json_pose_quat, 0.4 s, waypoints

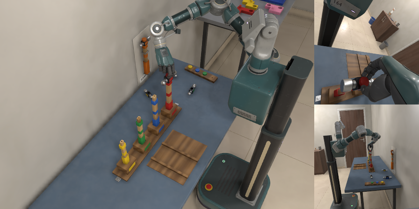R 454 47 311, -2 3 -100, -81 59 3, 18, tips 13 32 123, 24 63 125, 6 65 125, -10 43 56, -22 42 51. Base. Camera -137 971 1304, 39 -54 -74, -83 -55 -4
{"arm": {"position": [0.454, 0.047, 0.311], "rotation": [0.005, 0.454, -0.891, -0.017], "gripper": 0.018, "thumb": [0.013, 0.032, 0.123], "index": [0.024, 0.063, 0.125], "middle": [0.006, 0.065, 0.125], "ring": [-0.010, 0.043, 0.056], "little": [-0.022, 0.042, 0.051]}, "base": [0.000, 0.000, 0.000]}

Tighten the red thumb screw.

{"arm": {"position": [0.454, 0.046, 0.312], "rotation": [-0.002, 0.250, -0.968, -0.018], "gripper": 0.002, "thumb": [0.021, 0.060, 0.111], "index": [0.021, 0.048, 0.119], "middle": [0.006, 0.050, 0.118], "ring": [-0.011, 0.042, 0.056]}}
